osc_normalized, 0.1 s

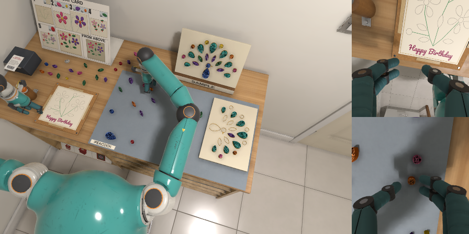R 633 -93 842, -1 0 -100, 99 -14 -1, 31, tips 0 -25 145, 12 23 146, -12 23 146. L 393 384 912, 1 0 -100, 0 -100 0, 40, tips 0 29 145, 12 -28 147, -12 -28 147. Base. Camera 65 -296 1812, 40 5 -92, 14 -99 1

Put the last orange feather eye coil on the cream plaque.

[0.004, -0.004, -0.029, 0.000, 0.000, 0.000, 0.61, 0.000, 0.016, 0.000, 0.000, -0.014, 0.000, 0.000, -0.019, 0.000, 0.000, 0.000, 0.000, 0.000, 0.000, 0.000, 0.37, 0.000, 0.000, 0.000, 0.000, 0.000, 0.000, 0.000, 0.000, 0.000, 0.000, 0.000, 0.000]
